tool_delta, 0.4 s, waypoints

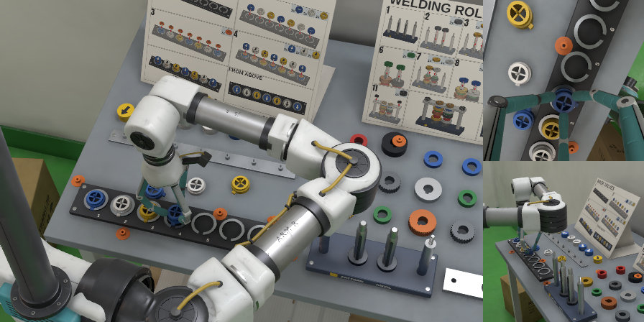R -196 1425 836, 4 100 -1, -42 1 -91, 30, tips 0 -20 199, 19 11 199, -18 11 199. Base. Camera 1468, -4 83 56, 100 4 0

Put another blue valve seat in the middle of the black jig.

R498500508501507501485t500505499i492496498m508495498 B500500500
